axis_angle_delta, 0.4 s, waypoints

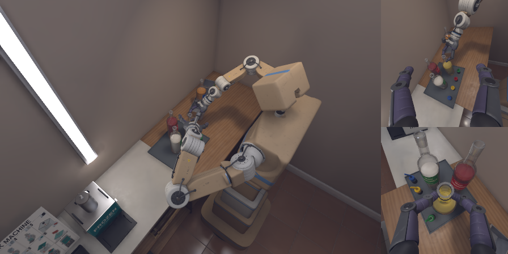R 512 -5 245, 35 60 -72, 86 -51 0, 24, tips 0 -20 146, 0 21 147. L 369 162 487, 48 -70 -53, -87 -43 -23, 126, tips 0 75 146, 0 -74 147. Base. Camera -63 758 1397, 37 -48 -80, -80 -60 0

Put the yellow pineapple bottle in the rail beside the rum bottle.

right position: 0.0 0.1 0.4; rotation: -0.04 0.04 -1.00 3.0; gripper: 0.5; thumb: 0.0 2.9 -1.6; index: 0.0 -4.5 -2.8
left position: 0.0 0.0 0.0; rotation: 0.98 0.03 0.18 0.1
